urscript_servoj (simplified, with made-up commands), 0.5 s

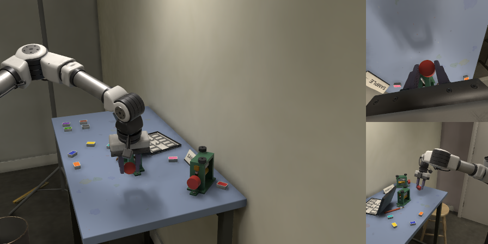R joints -38 109 100 109 85 88 37, 715 -63 74, 8 28 -96, -96 28 0, 35. Torso joints 604. Base. Camera 304 -1002 603, 51 79 -35, 84 -54 0
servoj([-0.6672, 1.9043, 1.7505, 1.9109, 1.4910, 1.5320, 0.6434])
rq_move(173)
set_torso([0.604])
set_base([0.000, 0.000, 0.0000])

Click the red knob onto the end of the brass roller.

servoj([-0.4607, 1.9577, 1.9431, 1.7536, 1.6020, 1.7104, 0.5672])
rq_move(196)
